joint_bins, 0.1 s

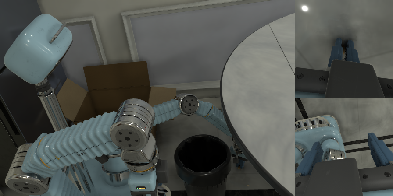R joints 38 -11 39 76 -14 112 -6, 323 -317 718, 0 0 -100, 0 -100 0, 94. L joints 31 75 11 61 -48 42 66, 598 400 13, 3 4 -100, 86 -51 0, 11. Torso joints 16. Camera 458 -717 1283, -20 80 -57, 98 12 -17

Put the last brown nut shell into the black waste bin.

128 128 128 128 128 128 128 255 128 127 128 129 128 128 128 25 128
